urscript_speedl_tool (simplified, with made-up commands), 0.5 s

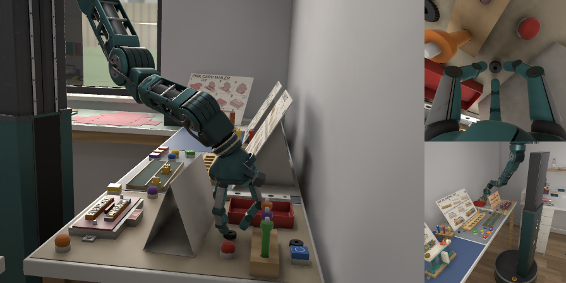R 52 340 823, 0 100 0, -100 0 2, 36, tips 0 -26 152, 23 13 153, -23 13 152. Base. Camera 372, 1 20 98, 100 -4 0

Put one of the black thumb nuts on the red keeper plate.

speedl(in_tool([-0.001, 0.000, 0.032, 0.01, 0.02, -0.02]), a=5)
rq_move(193)
set_thumb([0.000, 0.000, 0.000])
set_index([0.000, 0.000, 0.000])
set_middle([0.000, 0.000, 0.000])
set_base([0.000, 0.000, 0.000])
